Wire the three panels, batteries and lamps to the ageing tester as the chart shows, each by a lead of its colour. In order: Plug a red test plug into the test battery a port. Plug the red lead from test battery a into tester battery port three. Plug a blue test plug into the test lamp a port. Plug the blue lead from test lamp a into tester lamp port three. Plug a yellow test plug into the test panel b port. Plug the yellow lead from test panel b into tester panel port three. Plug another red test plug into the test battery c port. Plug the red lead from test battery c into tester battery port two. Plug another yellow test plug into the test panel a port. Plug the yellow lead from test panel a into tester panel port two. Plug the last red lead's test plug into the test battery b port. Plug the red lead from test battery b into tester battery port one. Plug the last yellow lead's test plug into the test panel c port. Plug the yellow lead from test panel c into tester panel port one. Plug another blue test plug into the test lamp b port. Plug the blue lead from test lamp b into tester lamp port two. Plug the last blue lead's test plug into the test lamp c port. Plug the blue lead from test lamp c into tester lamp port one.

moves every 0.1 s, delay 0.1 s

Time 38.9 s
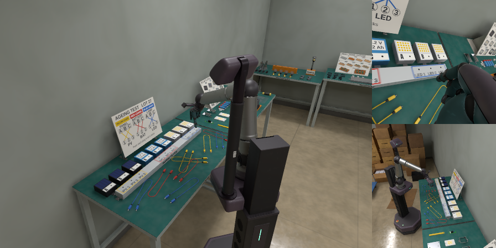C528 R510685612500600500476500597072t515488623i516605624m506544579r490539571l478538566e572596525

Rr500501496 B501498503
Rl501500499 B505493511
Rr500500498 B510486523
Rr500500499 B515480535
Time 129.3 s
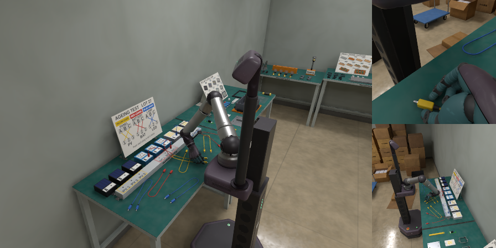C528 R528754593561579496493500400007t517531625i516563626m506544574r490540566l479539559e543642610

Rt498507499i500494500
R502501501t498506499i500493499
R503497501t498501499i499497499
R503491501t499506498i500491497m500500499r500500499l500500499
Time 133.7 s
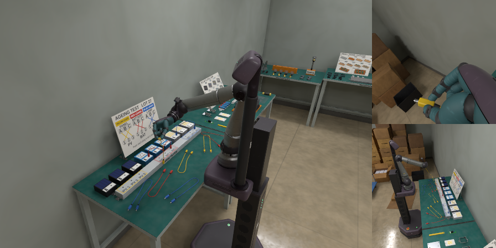C528 R464650504501543410400500499000t518538624i516559625m506545563r490543556l478542551e564596519

R467461456
R466462455
R464463455
R465466456
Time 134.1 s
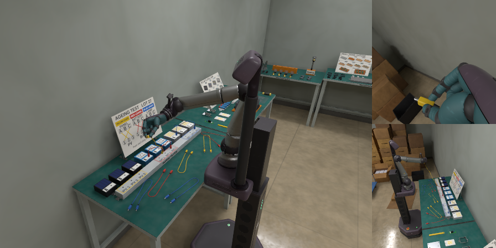C528 R454638488495541409400500506000t519539624i516559625m506545563r490543556l478542551e568596518

R468468460
R474473468t502529486
R482479477
R489487487
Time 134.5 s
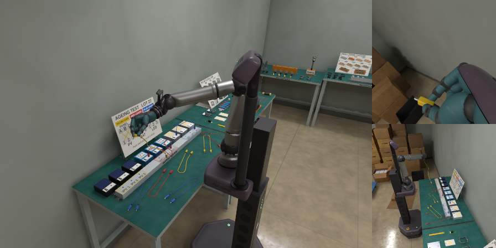C528 R444628475495541409400500506000t519539624i516559625m506545563r490543556l478542551e562594531

R495493494t500526488i505473488
Rt499518493i503481493m500500499
Rt498513495i502486495
hold
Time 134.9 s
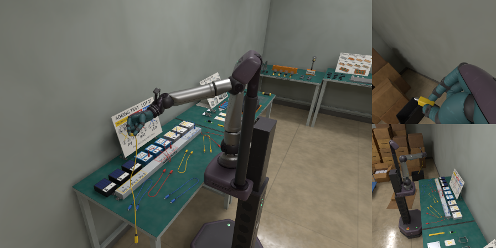C528 R442626472494541409400500506000t518539624i516559626m506545563r490543556l478542551e558594537

R501499501
hold
hold
hold
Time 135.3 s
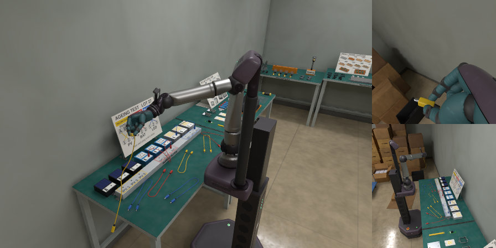C528 R442626472494541409400500506000t517538624i516559626m506545562r490543556l478542551e558594537

hold
hold
hold
hold
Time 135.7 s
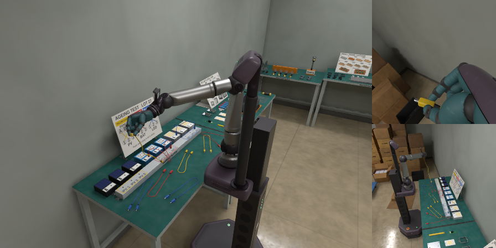C528 R442626472494541409400500506000t517538624i516559626m506545562r490543556l478542551e558594537

hold
hold
hold
hold
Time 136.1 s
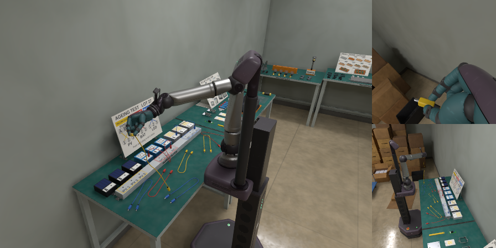C528 R442626472494541409400500506000t517538624i516559626m506545562r490543556l478542551e558594537

hold
hold
hold
hold
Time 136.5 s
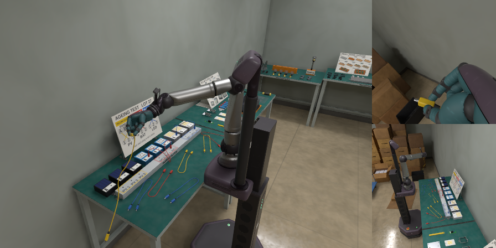C528 R442626472494541409400500506000t517538624i516559626m506545562r490543556l478542551e558594537

hold
hold
hold
Rt499513496i503484495
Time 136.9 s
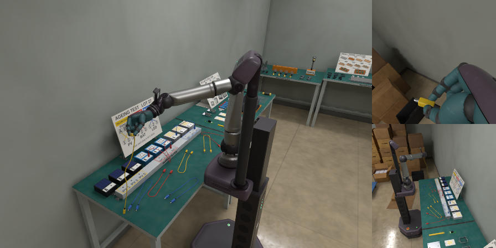C528 R442626472494541409400500506000t517538624i516559626m506545562r490543556l478542551e558594537

hold
hold
hold
hold
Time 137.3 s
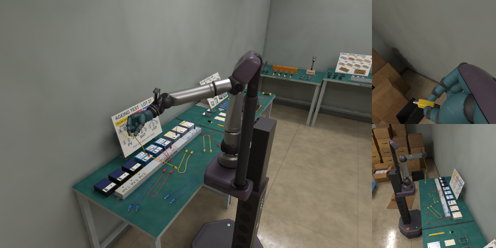C528 R442626472494541409400500506000t515537624i517559626m506545562r490543556l478542551e558594537

hold
Rt502515494i502486494
hold
hold
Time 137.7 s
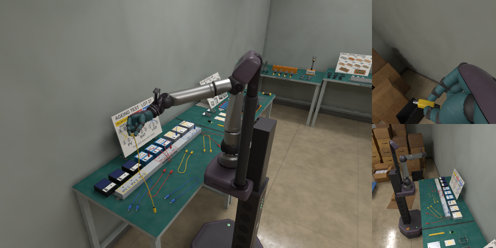C528 R442626472494541409400500506000t515537624i517559626m506545562r490543556l478542551e558594537

hold
hold
hold
hold
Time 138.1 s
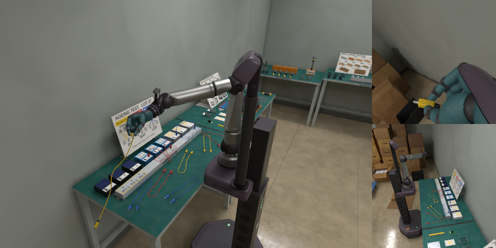C528 R442626472494541409400500506000t516538624i517559626m506545562r490543556l478542551e558594537

hold
hold
Rt502514496
hold
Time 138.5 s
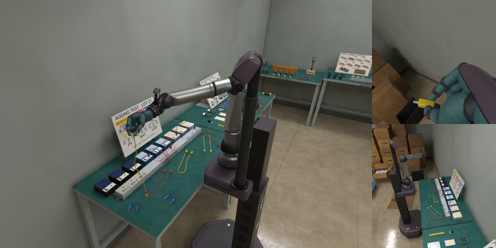C528 R442626472494541409400500506000t516538624i517559626m506545562r490543556l478542551e558594537

hold
hold
hold
hold
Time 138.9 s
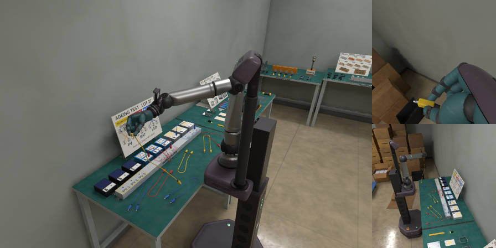C528 R442626472494541409400500506000t516537625i517559625m506545562r490543556l478542551e558594537

hold
hold
Rt503514494
hold
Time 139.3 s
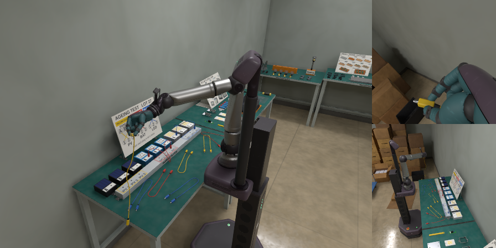C528 R442626472494541409400500506000t516537625i517559625m506545562r490543556l478542551e558594537

hold
hold
hold
hold
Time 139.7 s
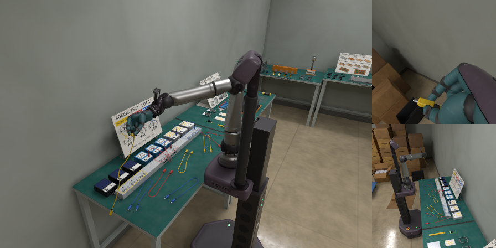C528 R442626472494541409400500506000t517537624i517559625m506545562r490543556l478542551e558594537

hold
hold
hold
hold
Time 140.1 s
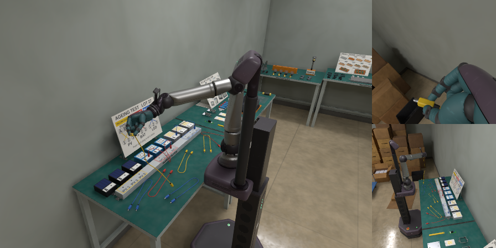C528 R442626472494541409400500506000t518537624i517559625m506545562r490543556l478542551e558594537

hold
hold
hold
hold
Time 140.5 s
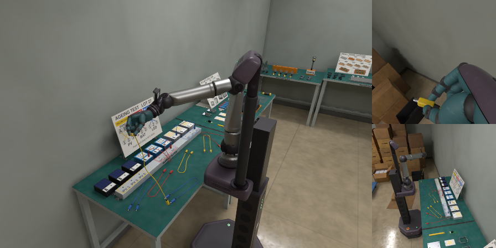C528 R442626472494541409400500506000t518537624i517559625m506545562r490543556l478542551e558594537

hold
hold
hold
hold
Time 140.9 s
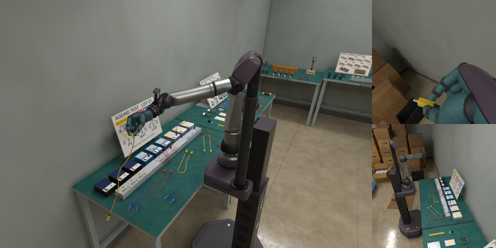C528 R442626472494541409400500506000t518537624i517559625m506545562r490543556l478542551e558594537

hold
hold
hold
hold
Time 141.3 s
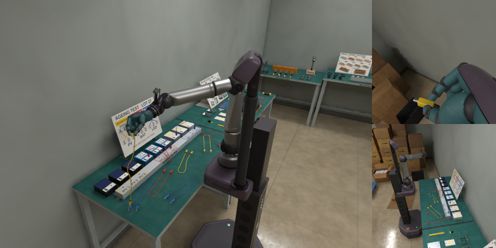C528 R442626472494541409400500506000t518537624i517559625m506545562r490543556l478542551e558594537

hold
hold
hold
hold
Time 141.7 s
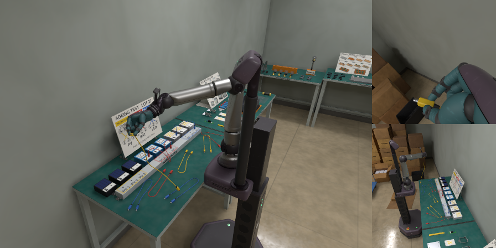C528 R442626472494541409400500506000t518537624i517559625m506545562r490543556l478542551e558594537

hold
hold
hold
hold
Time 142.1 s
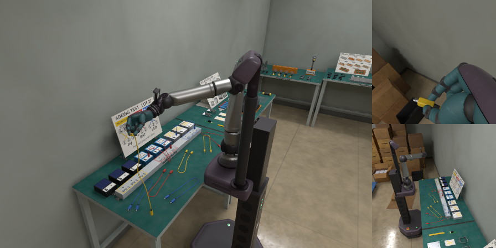C528 R442626472494541409400500506000t518537624i517559625m506545562r490543556l478542551e558594537

hold
hold
hold
hold
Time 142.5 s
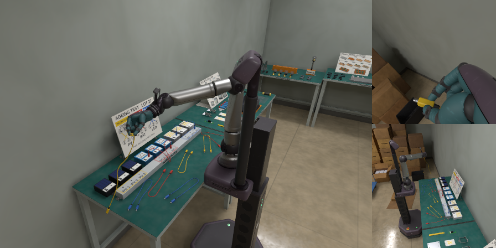C528 R442626472494541409400500506000t518537624i517559625m506545562r490543556l478542551e558594537

hold
hold
hold
hold
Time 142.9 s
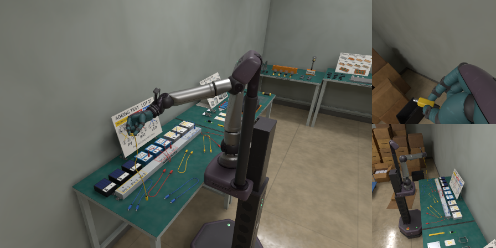C528 R442626472494541409400500506000t518537624i517559625m506545562r490543556l478542551e558594537

Rt500514495i501486495
hold
hold
hold
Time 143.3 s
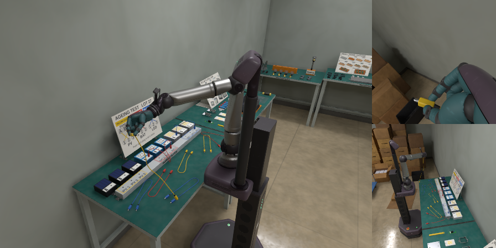C528 R442626472494541409400500506000t517538624i516559625m506545562r490543556l478542551e558594537

hold
hold
hold
hold
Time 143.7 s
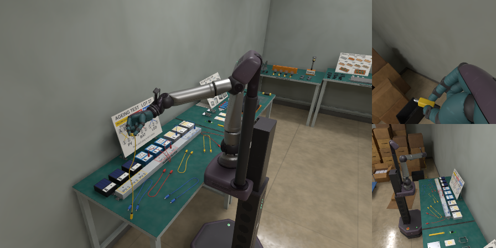C528 R442626472494541409400500506000t517538624i516559625m506545562r490543556l478542551e558594537

hold
hold
hold
hold
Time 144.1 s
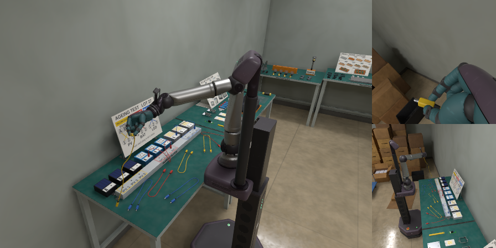C528 R442626472494541409400500506000t517538624i516559625m506545562r490543556l478542551e558594537

hold
hold
hold
hold
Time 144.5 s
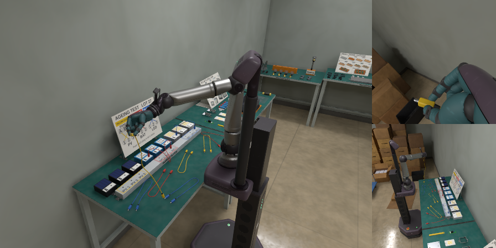C528 R442626472494541409400500506000t517538624i516559625m506545562r490543556l478542551e558594537

hold
hold
hold
hold
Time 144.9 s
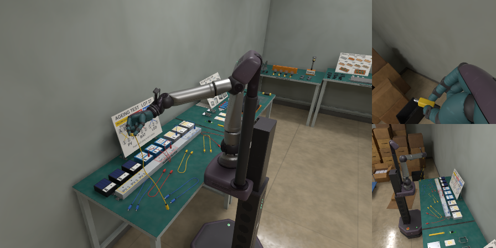C528 R442626472494541409400500506000t517538624i516559625m506545562r490543556l478542551e558594537

hold
hold
hold
hold
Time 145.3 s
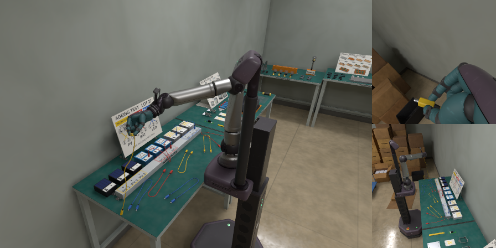C528 R442626472494541409400500506000t517538624i516559625m506545562r490543556l478542551e558594537

hold
hold
hold
hold
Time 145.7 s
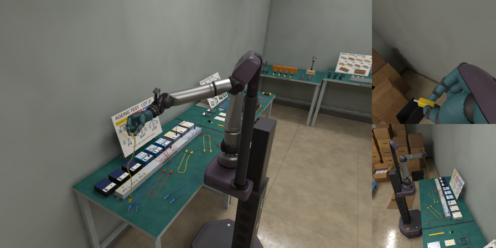C528 R442626472494541409400500506000t517538624i516559625m506545562r490543556l478542551e558594537

hold
hold
hold
hold
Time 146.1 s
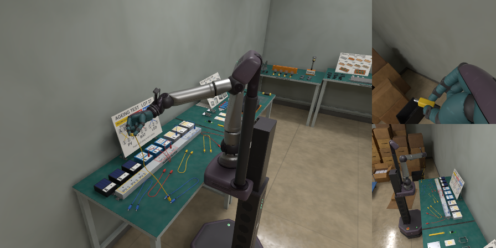C528 R442626472494541409400500506000t517538624i516559625m506545562r490543556l478542551e558594537

hold
hold
hold
hold
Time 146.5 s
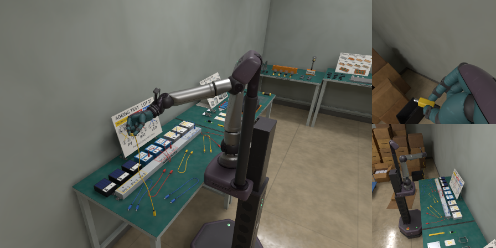C528 R442626472494541409400500506000t517538624i516559625m506545562r490543556l478542551e558594537

hold
Rt500514496
hold
hold
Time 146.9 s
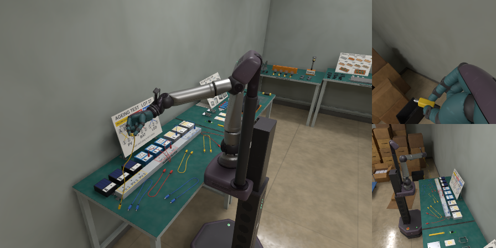C528 R442626472494541409400500506000t516537624i516559625m506545562r490543556l478542551e558594537

hold
hold
hold
hold
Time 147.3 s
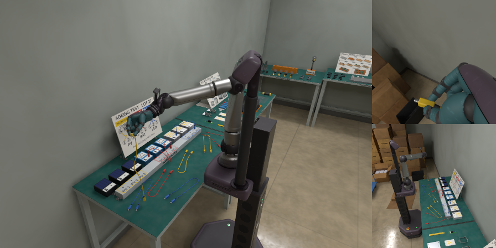C528 R442626472494541409400500506000t516537624i516559625m506545562r490543556l478542551e558594537

hold
hold
hold
hold
